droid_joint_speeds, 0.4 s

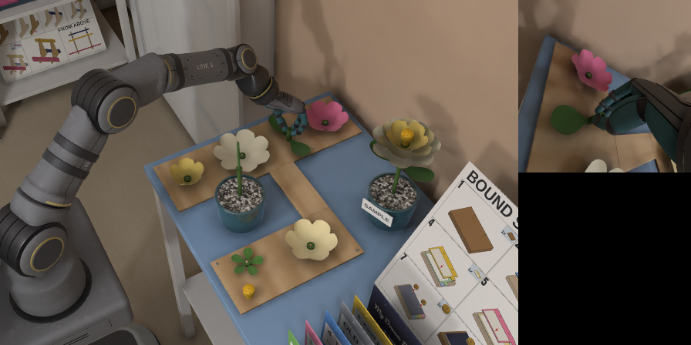R joints -22 46 -6 69 -35 47 74, 637 108 821, 0 0 -100, 81 -58 1, 4, tips 13 31 103, 18 47 105, 3 49 105. Torso joints 429. Camera 97 -735 1859, 31 56 -77, 87 -49 -1

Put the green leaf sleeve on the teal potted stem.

[0.01, -0.12, 0.01, 0.02, 0.03, 0.09, -0.07, 1.00, -0.001, 0.003, 0.000, -0.001, -0.003, -0.001, -0.001, -0.003, -0.002, 0.000]
